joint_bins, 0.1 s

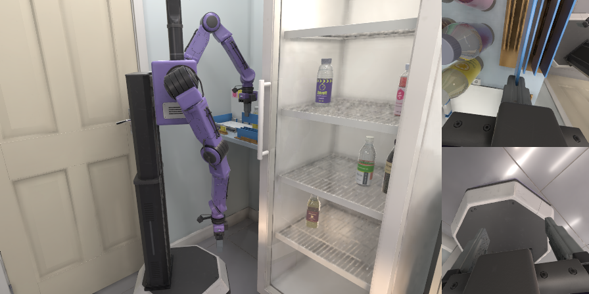R joints 28 -3 38 35 48 28 -93, 199 -90 469, 0 0 -100, 0 -100 0, 94. L joints 156 5 -7 124 6 -36 -52, 413 298 1029, 1 0 -100, -83 -56 -1, 3. Torso joints 840. Base. Camera 109 -1268 1341, 9 95 -30, 99 -10 -2

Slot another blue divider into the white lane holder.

128 128 128 128 128 128 128 255 133 134 112 136 124 134 123 0 128 128 128 128
